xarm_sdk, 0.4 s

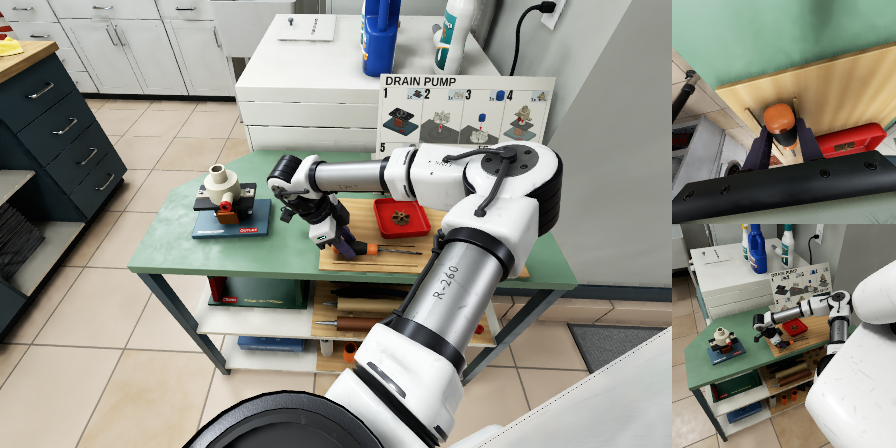R 632 -235 29, -24 -46 -85, 89 -45 -1, 33. Base. Head -24 48. Camera 242 -32 590, 61 -27 -74, -40 -92 0
arm.set_servo_cartesian([631.9, -235.4, 28.9, -179.2, 31.3, 63.7])
arm.set_gripper_position(252)
base.move(0.0, 0.0, 0.0)
head.move(-23.6, 48.0)

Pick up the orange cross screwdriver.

arm.set_servo_cartesian([632.2, -239.1, 49.5, -179.4, 24.8, 63.1])
arm.set_gripper_position(228)
base.move(-0.1, -0.1, 0.0)
